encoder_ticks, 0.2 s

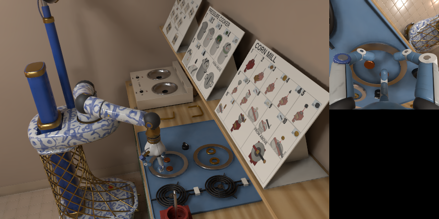R joints 91 72 72 69 -66 81 -132, 360 -496 35, 0 2 -100, -26 97 2, 44, tips 0 -30 133, 26 15 132, -26 15 132. Torso joints 551. Base. Camera 257 -1659 1034, 12 85 -52, 98 -18 -8
3084,2869,2870,2830,1300,2972,546,44,0,-30,133,26,15,132,-26,15,132,551,0,0,2048

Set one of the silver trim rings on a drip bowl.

3053,2892,2853,2724,1296,2984,473,44,0,-30,133,26,15,133,-26,15,132,551,0,0,2048
